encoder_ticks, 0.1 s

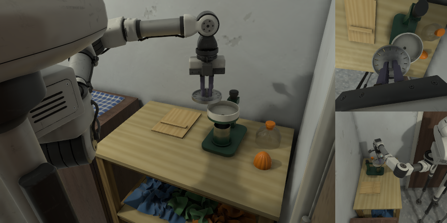R joints -46 110 84 103 69 91 93, 714 -75 230, 0 -1 -100, 48 -88 1, 13. Torso joints 626. Base. Camera 43 -417 593, 69 53 -50, 58 -81 -7
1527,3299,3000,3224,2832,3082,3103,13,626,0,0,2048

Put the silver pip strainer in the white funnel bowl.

1613,3293,3030,3143,2848,3081,3103,6,626,0,0,2048
